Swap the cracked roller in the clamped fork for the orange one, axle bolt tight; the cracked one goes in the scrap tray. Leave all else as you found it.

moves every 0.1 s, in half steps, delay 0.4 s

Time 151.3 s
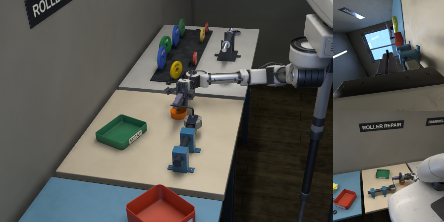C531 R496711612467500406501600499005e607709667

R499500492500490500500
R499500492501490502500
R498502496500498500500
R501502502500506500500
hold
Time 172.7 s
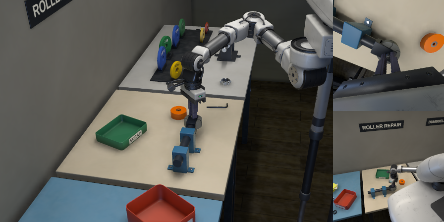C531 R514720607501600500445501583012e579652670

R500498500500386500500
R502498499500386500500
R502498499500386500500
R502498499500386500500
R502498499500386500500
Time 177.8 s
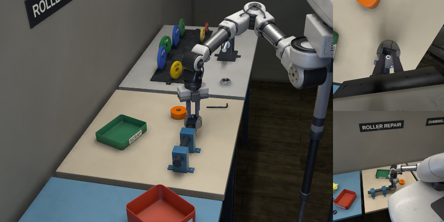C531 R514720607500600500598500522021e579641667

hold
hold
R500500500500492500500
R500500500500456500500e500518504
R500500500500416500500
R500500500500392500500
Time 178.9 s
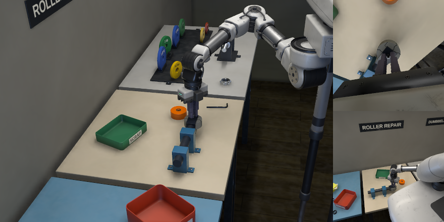C531 R514720607500600500577500564012e579645668

R500500500500386500500
R500500500500386500500e499520503
R500500500502386499500
R500500500502386499500
R500500500501386502500
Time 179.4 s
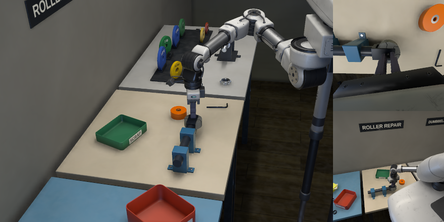C531 R514720607500600500491500600012e579649669

R500500500500386500500
R500500500500386500500
R500500500502386499500
R502500499500386500500
R502500499500386500500e498518501
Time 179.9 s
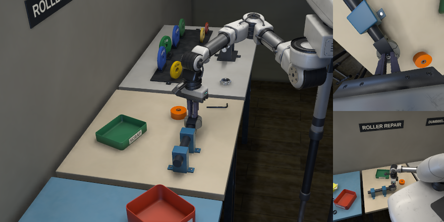C531 R514720607501600500417501556012e579653670

R502500499500386500500
R502500499500386500500
R502500499502386499500
R502500499502386499500
R502500499500386500500
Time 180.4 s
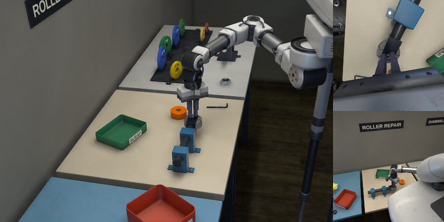C531 R514720607500600500407500463012e579656670

R502500499500386500500
R503500501502386499500
R503500501502394499510
R503500501502430499509
R503500501500470500500
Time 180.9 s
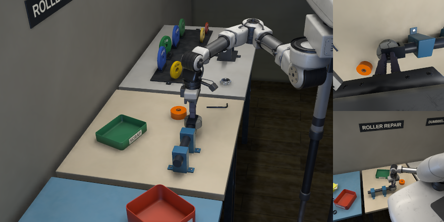C531 R514720607500600500489500401012e579659671

hold
hold
hold
hold
hold
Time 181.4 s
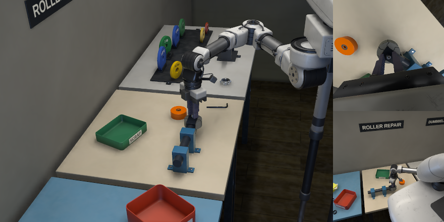C531 R514720607500600500556500417022e579660671

hold
R500500500500544500500e497502497
R500500500500586500500
R500500500500612500500
R500500500500614500500
R500500500500614500500
R500500500498614501500
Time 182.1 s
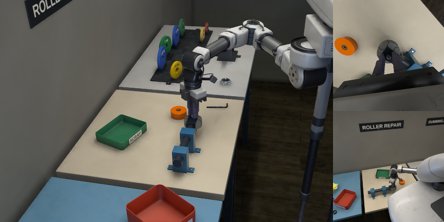C531 R514720607500600500548500413021e579660671

R500500500498614501500e499494498
R500500500498614501500
R499500498500614500500
R500500500500614500500
R500500500498614501500
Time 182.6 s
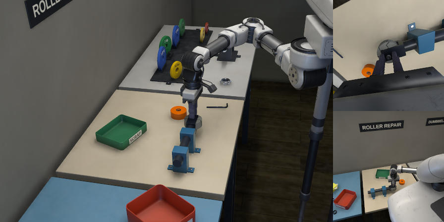C531 R514720607500600500455500411021e579658670

R500500500498614501500
R500500500498614501500e499496498
R500500500500614500500
R500500500500614500500
R500500500500614500500
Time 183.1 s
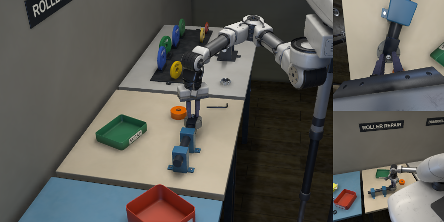C531 R514720607500600500401500487021e579655670

R500500500498614501500
R500500500498612501500
R500500500498612501500
R500500500500614500500
R500500500500614500500
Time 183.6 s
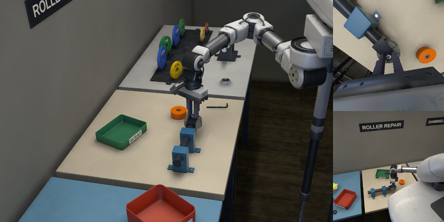C531 R514720607500600500434500575021e579652670

R500500500500614500500
R500500500498614501500
R500500500498614501500
R500500500500614500500e501484497
R500500500499606498500
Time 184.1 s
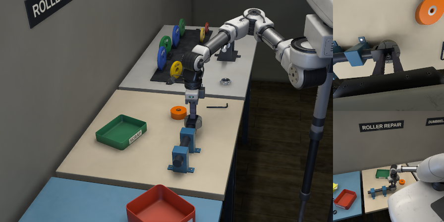C531 R514720607500600500516500599021e579648669

R499500498500570500500
R500500500500530500500
hold
R500500500500500500479
hold
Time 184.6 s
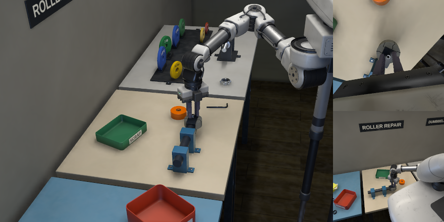C531 R514720607500600500594500534021e579643668

hold
hold
hold
hold
R501500502500492500500
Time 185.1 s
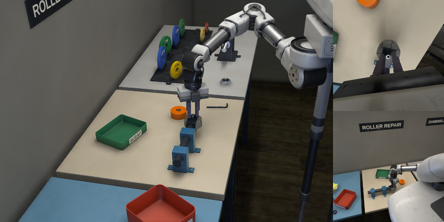C531 R514720607500600500598500521013e579642667

R501500502500456500500
R501500502500416500500
R500498500500392500500
R500498500500388500500
R500498500502388499500
R500500500502386499500
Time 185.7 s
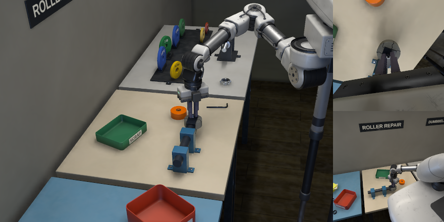C531 R514720607500600500595500532011e579643668

R500500500502386499500e498526505
R500500500500386500500
R500498500500386500500
R500498500500386500500
R500498500500386500500
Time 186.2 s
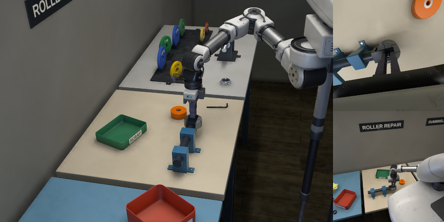C531 R514720607500600500520500598011e579647669

R499498498500386500500
R499498498502386499500
R499500498503386501500
R499500498501386502500
R501500497500386500500
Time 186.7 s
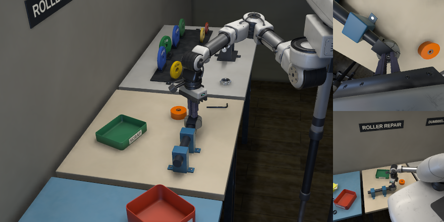C531 R514720607501600500430501571011e579652670

R501498497500386500500
R501498497500386500500
R502498499500386500500e501518502
R502498499500386500500
R502498499500386500500
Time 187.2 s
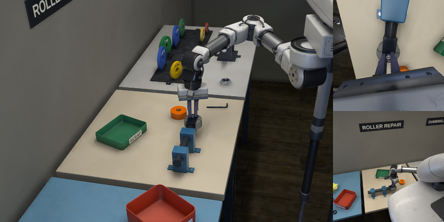C531 R514720607500600500400500491011e579655670

R502498499502386499500
R502498499502386499500
R502498499502386499500
R503500501502386499500
R503498501502394499510
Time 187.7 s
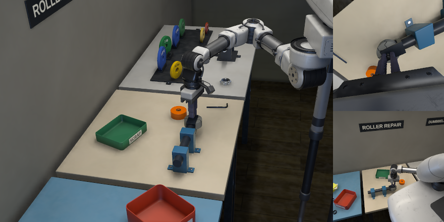C531 R514720607500600500460500408011e579659671

R503500501502430499500
R503500501502470499500
hold
hold
hold
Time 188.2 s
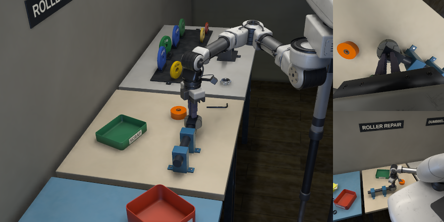C531 R514720607500600499551499414011e579661671

R500500500500544500500
R500500500500586500500e501502502
R500500500498612501500
R500500500498614501500
R500500500500614500500
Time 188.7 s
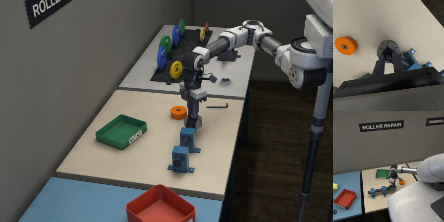C531 R514720607500600500555500416021e579661671

R500498500500614500500
R500500500498614501500
R500500500498614501500
R500500500500614500500
R500500500500614500500
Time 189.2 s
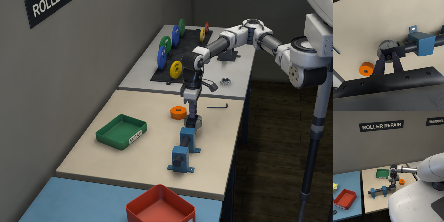C531 R514720607500600500464500407021e579659671

R500500500498614501500
R500500500498614501500
R500500500498614501500
R500500500500612500500
R500500500500612500500
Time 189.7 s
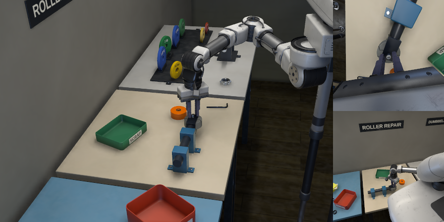C531 R514720607500600500403500478021e579656670

R500500500500614500500
R500500500498614501500
R500500500498614501500
R500500500498614501500
R500500500500614500500
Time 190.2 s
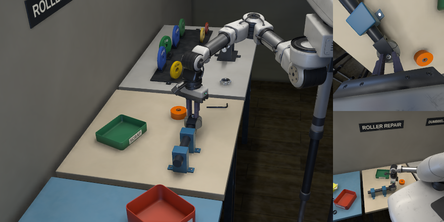C531 R514720607500600500427500568021e579653670

R500500500500614500500
R499500498500614500500e498488496
R500498500498614501500
R500500500498614501500
R500500500500614500500
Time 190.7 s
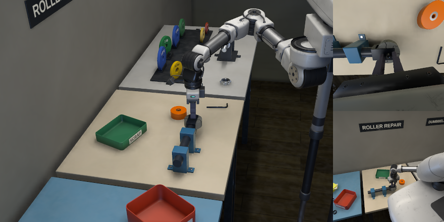C531 R514720607500600500516500599021e579648669

R499500498499606498500
R500500500500570500500
R500500500500530500500
hold
R500500500500500500479
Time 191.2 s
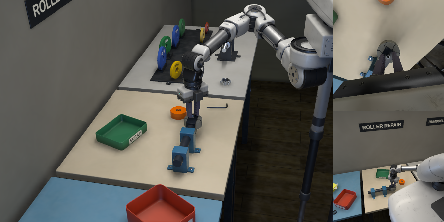C531 R514720607500600500591500542021e579644668

hold
hold
hold
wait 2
R500500500500492500500
R500500500500456500500
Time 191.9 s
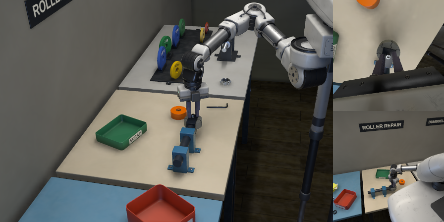C531 R514720607500600500598500521021e579642667

R500500500500416500500
R500500500500392500500
R500498500500388500500
R500498500502386499500e501526508
R500498500502386499500
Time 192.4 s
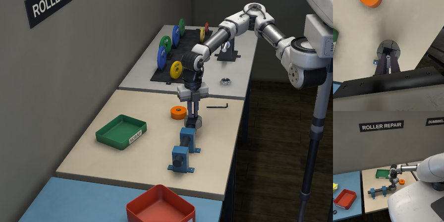C531 R514720607500600500595500532011e579643668

R500498500502386499500
R500498500500386500500
R500498500500386500500
R500498500502386499500
R500498500502386499500
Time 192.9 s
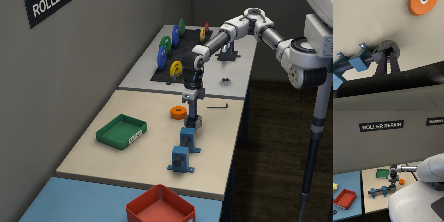C531 R514720607500600500529500596011e579649669

R500498500500386500500
R500498500500386500500
R500498500501386502500
R500498500500386500500
R502498499500386500500
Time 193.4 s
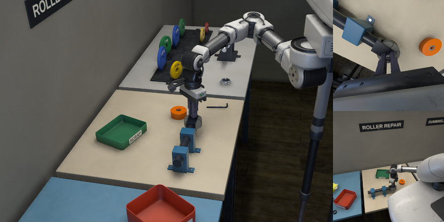C531 R514720607501600500437501578011e579652670

R502498499500386500500
R502498499500386500500e498518501
R502498499500386500500
R502498499502386499500
R502498499503386501500
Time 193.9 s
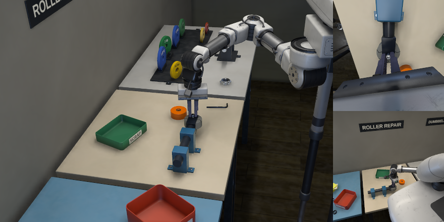C531 R514719607501600500400501501011e579655670

R502498499500386500500
R502498499500386500500
R502498499502386499500
R502498499502386499500
R500500500502394499500e498516501
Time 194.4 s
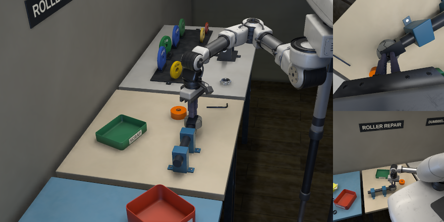C531 R514719607500600500452500412011e579659671

R501500502500430500500
R500500500500470500500
hold
hold
hold
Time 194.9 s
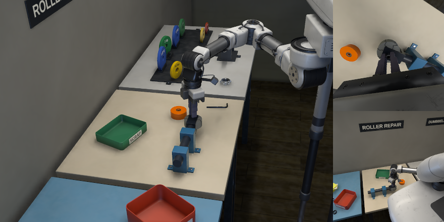C531 R514719607500600500537500407011e579661671

R501496502
R500494500
R500490500
R500490500
hold
hold
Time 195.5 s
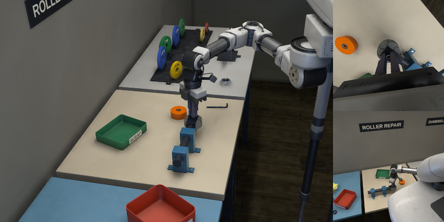C531 R514719607500600500556500417011e579662671

hold
R500494500
R500486500
R500474500
R500464500500502500500
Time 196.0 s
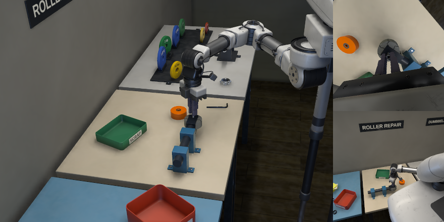C531 R514717607500600500556500417011e579661671

R500456500500506500500
R497454499500512500500
R488460497500522500500
R472468497500530500500
R453480496500536500500
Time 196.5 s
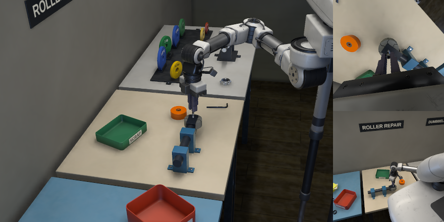C531 R514712607500600500555500417011e579659671

R437490496500538500500
R430500495500538500500
R430506495500538500500
R439516496498538501500
R451526497499540503500
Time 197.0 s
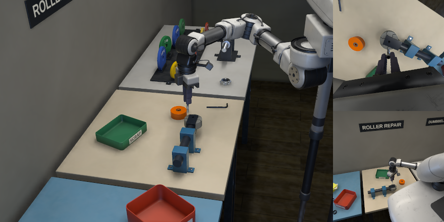C531 R509704607500600500538500407011e575653668

R467540499501540502500
R480550498500538500500
R489558500500538500500
R496562500498538501500
R500564500500538500500
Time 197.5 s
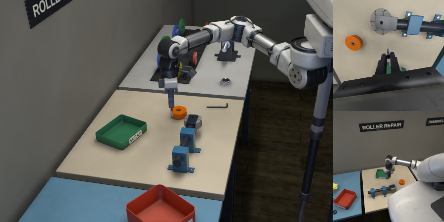C531 R493707606500600500501500400011e564653662

R500562500500536500500
R500556500500530500500
R500544500499522503500
R500530500501512502500
R500518500
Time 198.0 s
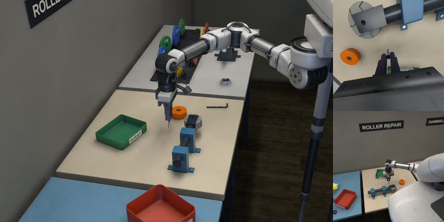C531 R491722606501600500469500405011e562658661

R500510500
R500506500
hold
hold
hold
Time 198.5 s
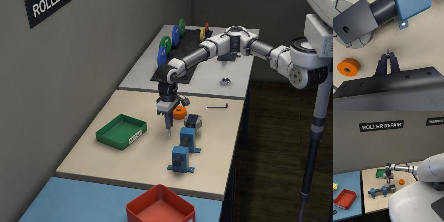C531 R491731605500600500456500410011e561663661

hold
hold
R500504500
hold
hold
hold
hold
R500506500500502500521
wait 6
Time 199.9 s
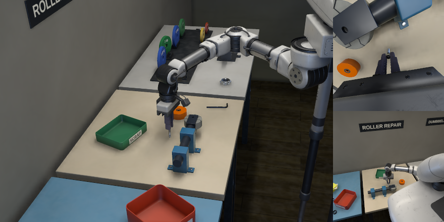C531 R491731605500600500456500410011e561663661

hold
R500496500
R500490500
R500478500500502500540
R500468500500508500540
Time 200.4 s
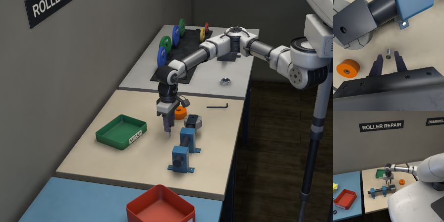C531 R491732605500600500456500410032e561664661

R500460500500518500540
R500460500499530498540
R500462500497536499540
R502466499500538500539
R506470499500540500500
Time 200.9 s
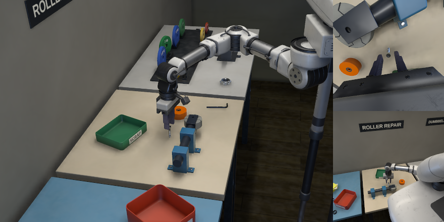C531 R491728605500600500454500411032e562662661

R511474500500540500500
R516480502500540500500
R520486502500540500500
R527492502500540500500
R531496502500540500500
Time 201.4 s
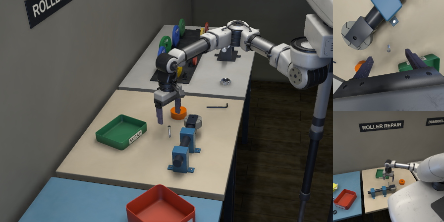C531 R491719605500600500430500429093e562656661

R534500503500540500500
R535500505498540501500
R537500504498540501500
R536500502500540500500
R536500502499540498500
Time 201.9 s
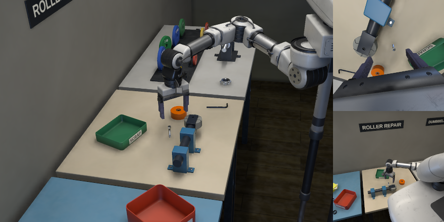C531 R497716606500600500410500457093e566653663

R536502502499540498500
R535506505500540500500
R534514503500538500500
R531528502500534500500
R524542500500526500500
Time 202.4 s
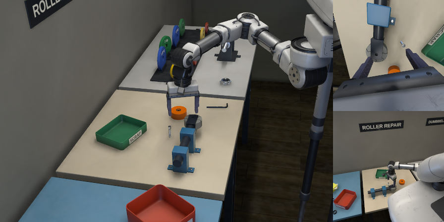C531 R506716606500600500400500491093e573651667

R513550501500516500500
R507550501500508500500
R502540499
R500524500
R498512501
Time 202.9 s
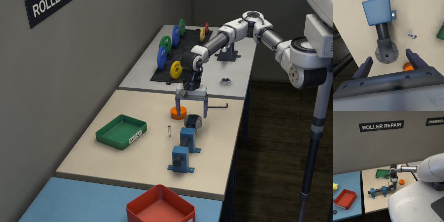C531 R513721607500600500402500521093e578651669

hold
hold
hold
R500498500500500500460
R500500500500500500460
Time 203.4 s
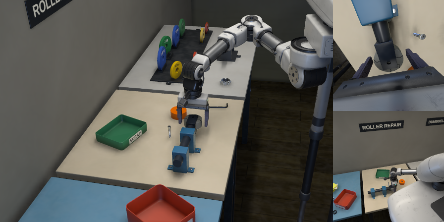C531 R514729607500600500403500525093e578655670

R500500500500500500460
R500500500500500500460
R500500500500500500460
R500500500500500500490
R500500500500500500490
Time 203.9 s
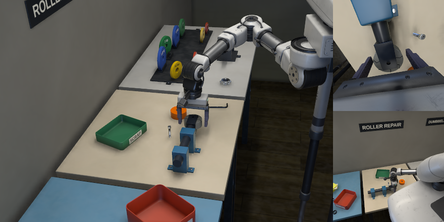C531 R514729607500600500403500525093e578655670

R500500500500500500490
hold
hold
hold
hold
hold
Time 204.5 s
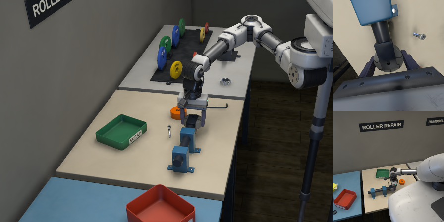C531 R514730607500600500403500525069e578655670

R503500507
R506500519
R509500535e532510514
R512500549e545506518
R513496562
